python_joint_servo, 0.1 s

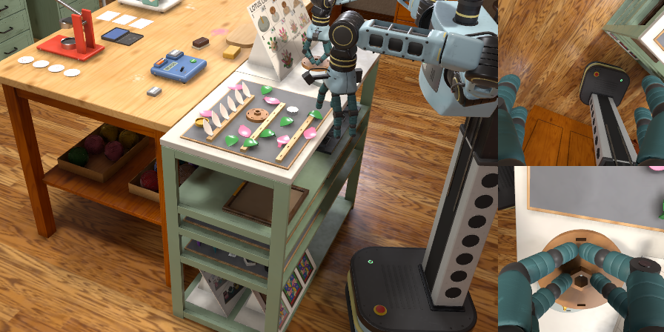R joints 93 84 -95 115 -88 85 -134, 409 -357 997, 2 6 -100, 97 -25 1, 0, tips 19 -10 128, 19 6 126, -19 17 130, -19 -17 130. L joints -15 127 25 99 -53 90 -53, 431 349 1190, 0 0 -100, 24 -97 0, 112, tips 19 66 131, 19 -66 131, -19 -66 131, -19 66 131. Torso joints 740. Base. Camera 632 1559 1918, 0 -81 -59, -100 -2 3
right.servo_j([1.616, 1.460, -1.652, 2.014, -1.544, 1.483, -2.335])
right.gripper.move(0.000)
right.move_thumb(0.019, -0.010, 0.128)
right.move_index(0.019, 0.006, 0.126)
right.move_middle(-0.019, 0.017, 0.130)
right.move_ring(-0.019, -0.017, 0.130)
left.servo_j([-0.253, 2.223, 0.442, 1.735, -0.928, 1.573, -0.927])
left.gripper.move(0.112)
left.move_thumb(0.019, 0.066, 0.131)
left.move_index(0.019, -0.066, 0.131)
left.move_middle(-0.019, -0.066, 0.131)
left.move_ring(-0.019, 0.066, 0.131)
torso.move(0.740)
base.move(0.000, 0.000, 0.000)

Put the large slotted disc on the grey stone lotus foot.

right.servo_j([1.606, 1.622, -1.638, 2.025, -1.557, 1.485, -2.171])
right.move_index(0.019, 0.005, 0.126)
right.move_middle(-0.019, 0.004, 0.126)
right.move_ring(-0.019, -0.005, 0.126)
